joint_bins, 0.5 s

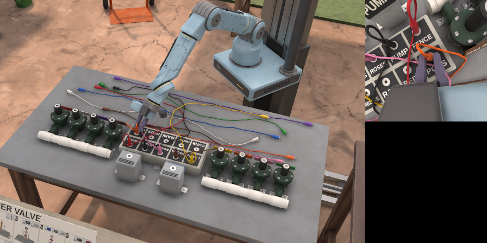R joints -17 54 0 82 -20 1 15, 762 217 77, 65 20 -73, 35 -94 5, 13. Torso joints 523. Base. Camera 1264 1303 1268, -39 -60 -69, -85 52 3

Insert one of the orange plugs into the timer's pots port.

127 133 126 127 130 124 129 0 128 128 128 128
